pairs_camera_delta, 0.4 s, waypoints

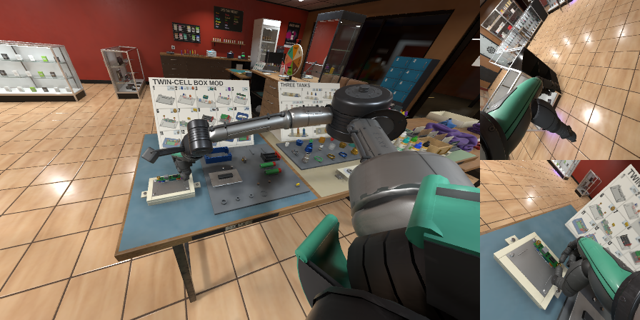R -188 50 526, -13 78 61, -60 -55 58, 2, tips 20 34 105, 18 59 107, 7 44 72, -10 41 65, -21 40 59. L -550 45 29, -9 81 59, 95 25 -20, 96, tips 15 12 123, 21 -106 124, 4 -106 125, -13 -107 122, -28 -104 102. Base. Head -40 30. Camera 400, 9 -81 -59

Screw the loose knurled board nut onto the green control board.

R: position x=+0 y=+0 z=+0 rotation rx=+0.1 ry=+0.0 rz=+0.0 grip=-2 thumb thumb_x=-12 thumb_y=+1 thumb_z=+0 index index_x=+10 index_y=-2 index_z=+0 middle middle_x=+0 middle_y=+0 middle_z=-1 ring ring_x=+0 ring_y=+0 ring_z=-1 little little_x=+0 little_y=+0 little_z=+0 | L: position x=+0 y=+0 z=+0
